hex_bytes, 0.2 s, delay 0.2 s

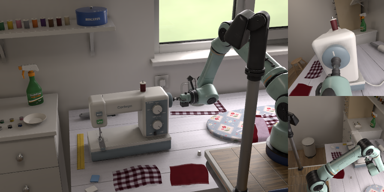R 109 716 1526, -97 0 -25, -25 1 97, 40. Camera 942, -1 41 91, 100 2 0

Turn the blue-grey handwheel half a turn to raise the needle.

7F3738704743705848000
